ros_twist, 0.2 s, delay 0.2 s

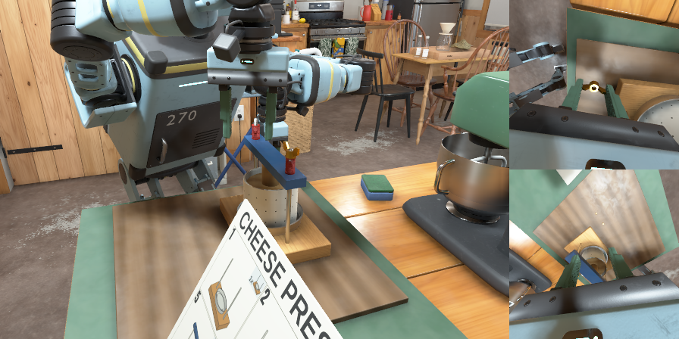R 616 -209 282, -2 -1 -100, -70 -72 2, 52. L 399 35 76, 2 0 -100, 90 -43 2, 41. Base. Camera 1060 -555 476, -71 57 -42, 63 78 0

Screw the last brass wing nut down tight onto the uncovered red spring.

right_twist: {linear: {x: 0.000, y: 0.000, z: 0.000}, angular: {x: 0.00, y: 0.00, z: 0.00}}
right_gripper: {position: 0.052}
left_twist: {linear: {x: 0.102, y: -0.005, z: 0.102}, angular: {x: 0.00, y: 0.01, z: 1.73}}
left_gripper: {position: 0.031}
cmd_vel: {linear: {x: 0.000, y: 0.000}, angular: {z: 0.00}}
